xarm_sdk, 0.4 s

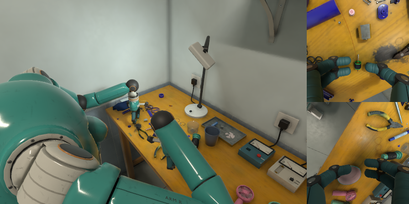R 397 -131 122, 30 9 -95, 74 61 28, 24, tips 0 -21 129, 12 20 130, -12 20 130. L 456 310 3, -2 0 -100, -63 -78 1, 26, tips 0 22 130, 12 -21 130, -12 -21 130. Camera 81 -499 690, 45 71 -54, 83 -56 -5
right.set_servo_cartesian([397.0, -130.7, 121.5, 163.4, 6.8, 127.9])
right.set_gripper_position(160)
right.move_thumb(0.0, -20.8, 129.3)
right.move_index(11.5, 20.0, 130.3)
right.move_middle(-11.5, 20.0, 130.3)
left.set_servo_cartesian([456.0, 310.0, 2.5, 179.2, 1.2, -39.0])
left.set_gripper_position(176)
left.move_thumb(0.0, 22.3, 129.9)
left.move_index(11.5, -20.9, 130.3)
left.move_middle(-11.5, -20.9, 130.3)

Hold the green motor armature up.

right.set_servo_cartesian([397.1, -130.8, 122.0, 163.3, 6.8, 127.9])
right.set_gripper_position(162)
right.move_thumb(0.0, -21.1, 129.4)
right.move_index(11.5, 20.3, 130.4)
right.move_middle(-11.5, 20.3, 130.4)
left.set_servo_cartesian([456.0, 310.0, -3.5, 179.2, 1.2, -39.0])
left.set_gripper_position(178)
left.move_thumb(0.0, 22.3, 130.0)
left.move_index(11.5, -21.4, 130.4)
left.move_middle(-11.5, -21.4, 130.4)
